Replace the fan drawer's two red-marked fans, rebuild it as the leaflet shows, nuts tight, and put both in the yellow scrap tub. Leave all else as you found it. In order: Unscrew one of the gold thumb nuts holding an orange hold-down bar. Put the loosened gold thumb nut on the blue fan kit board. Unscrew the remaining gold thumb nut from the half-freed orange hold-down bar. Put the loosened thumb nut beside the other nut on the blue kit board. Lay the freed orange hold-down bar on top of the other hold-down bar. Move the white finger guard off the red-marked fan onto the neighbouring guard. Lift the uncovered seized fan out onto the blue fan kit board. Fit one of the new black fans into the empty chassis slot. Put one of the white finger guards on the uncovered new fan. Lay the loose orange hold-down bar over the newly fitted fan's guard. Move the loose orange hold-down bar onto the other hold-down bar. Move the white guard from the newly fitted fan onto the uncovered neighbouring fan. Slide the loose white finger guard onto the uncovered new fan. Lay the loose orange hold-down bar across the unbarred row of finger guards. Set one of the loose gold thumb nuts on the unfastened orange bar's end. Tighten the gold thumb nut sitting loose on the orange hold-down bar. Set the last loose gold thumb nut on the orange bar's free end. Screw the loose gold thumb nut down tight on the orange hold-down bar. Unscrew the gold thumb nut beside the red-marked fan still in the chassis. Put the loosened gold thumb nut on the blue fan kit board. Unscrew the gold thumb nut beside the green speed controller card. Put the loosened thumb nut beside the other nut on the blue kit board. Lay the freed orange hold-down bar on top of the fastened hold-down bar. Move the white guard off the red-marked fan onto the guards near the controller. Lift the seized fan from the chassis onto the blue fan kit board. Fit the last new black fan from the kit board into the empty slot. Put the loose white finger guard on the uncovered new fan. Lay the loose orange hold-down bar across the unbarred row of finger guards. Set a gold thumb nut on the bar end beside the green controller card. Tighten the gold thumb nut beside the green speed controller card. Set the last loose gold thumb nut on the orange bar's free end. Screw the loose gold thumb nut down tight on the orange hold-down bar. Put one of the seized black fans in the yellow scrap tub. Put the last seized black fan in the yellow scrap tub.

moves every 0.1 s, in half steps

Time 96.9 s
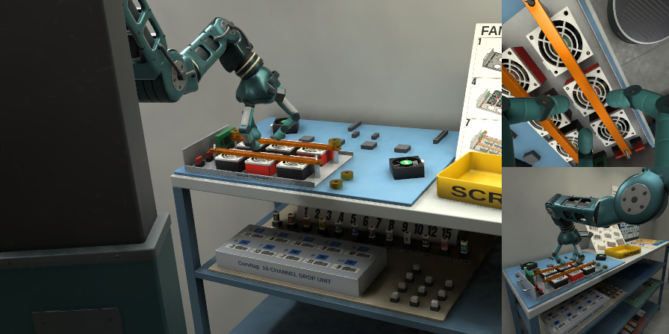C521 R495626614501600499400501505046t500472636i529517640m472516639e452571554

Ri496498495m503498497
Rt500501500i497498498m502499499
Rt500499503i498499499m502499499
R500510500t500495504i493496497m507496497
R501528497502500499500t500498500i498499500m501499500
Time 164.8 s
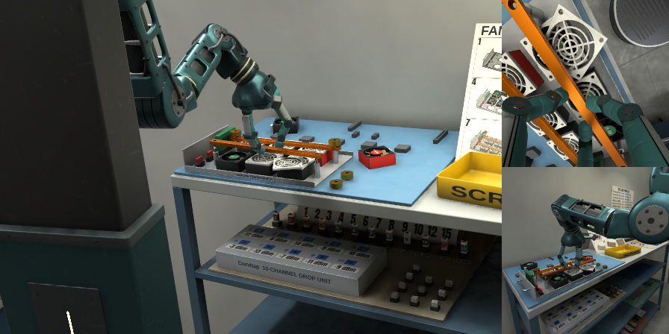C521 R494627611504600507400504505032t500468654i508505653m472516654e451581547

R499486498
R499488498500498497500
hold
hold
hold
R498500501
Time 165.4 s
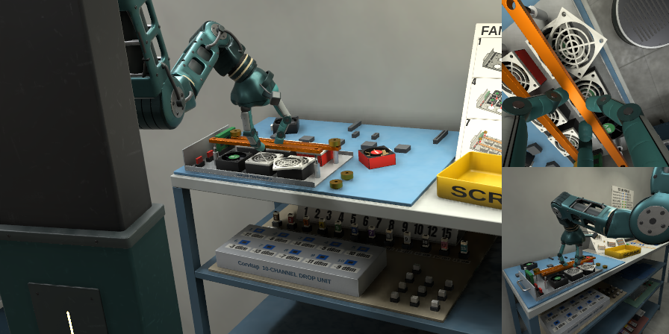C521 R494625611506600507400506504032t500468654i508505653m472516654e451581547

hold
R498502501
R500504500
R500506500
R500506500
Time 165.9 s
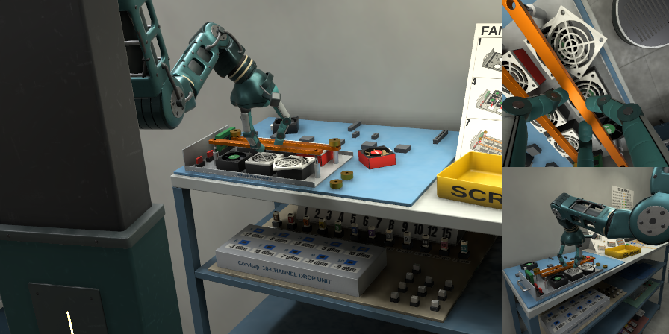C521 R494626611506600507400506504032t500468654i508505653m472516654e451581547

R500506500
R500504500
hold
hold
hold
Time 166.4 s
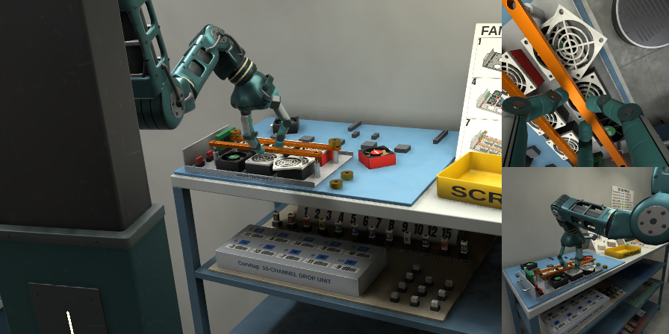C521 R494627611506600507400506504032t500468654i508505653m472516654e451581547

R500492500501500502500
R500484500
R500488500501500502500
hold
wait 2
R503500500
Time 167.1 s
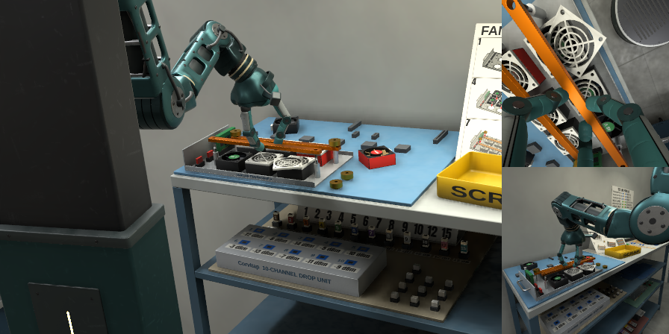C521 R494625611505600508400505505032t500468654i508505653m472516654e451581547

R503502500
R500504500
R500506500
R500506500
R500504500
